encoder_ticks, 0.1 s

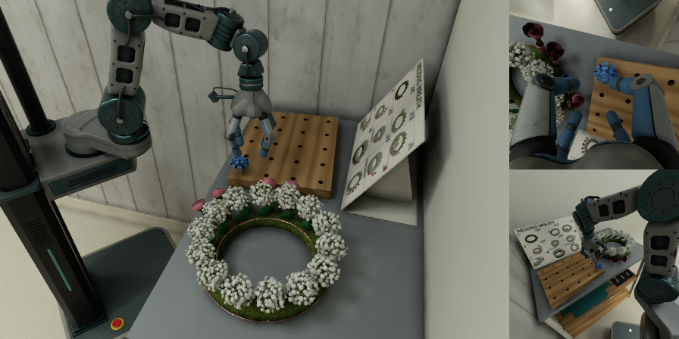R joints 57 -34 9 109 28 62 -59, 411 -354 136, -13 -18 -97, 97 16 -16, 73, tips 0 -46 157, 46 0 157, 0 47 158, -46 0 157. Torso joints 583. Base. Camera -19 -1117 796, 38 66 -65, 86 -51 -2
2698,1664,2148,3288,2368,2756,1380,73,0,-46,157,46,0,157,0,47,158,-46,0,157,583,0,0,2048

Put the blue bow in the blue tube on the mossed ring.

2751,1685,2081,3357,2161,2758,1473,73,0,-46,157,47,0,157,0,47,157,-46,0,157,583,0,0,2048
